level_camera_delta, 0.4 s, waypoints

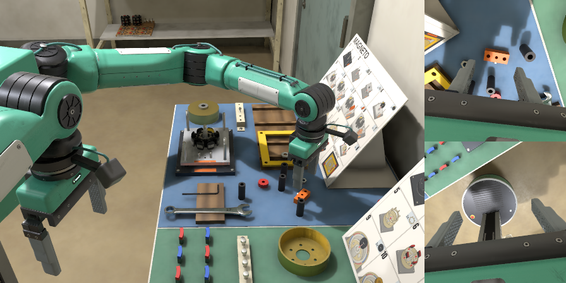R -202 446 426, 0 100 0, -32 0 -95, 110. L 213 671 818, 1 100 0, -63 0 -77, 62. Base. Camera 731, -1 57 82, 100 2 0

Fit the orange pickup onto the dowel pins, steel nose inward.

R500500500 L498562499499502501500 B500500500
